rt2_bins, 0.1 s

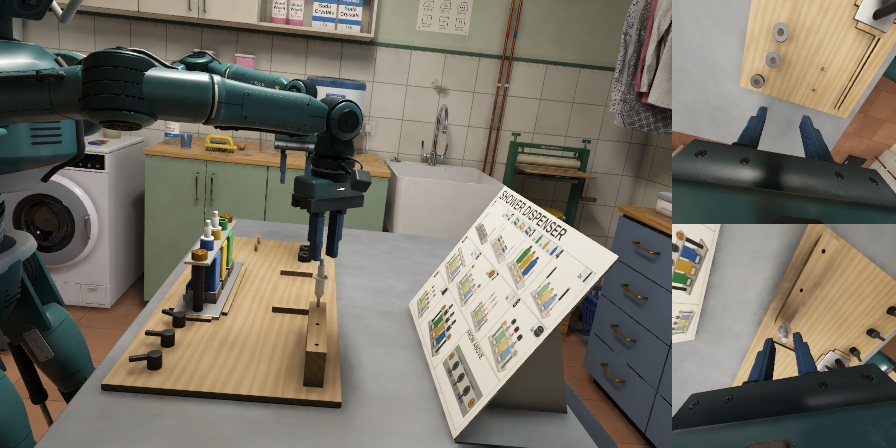R 615 -175 163, 0 0 -100, -75 -66 0, 26. L 541 314 182, 0 -1 -100, -100 -8 0, 47. Base. Camera 590 -981 426, 5 96 -26, 99 -2 10

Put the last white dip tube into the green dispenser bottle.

0 128 128 122 128 128 128 195 128 128 128 128 128 128 147 128 128 128
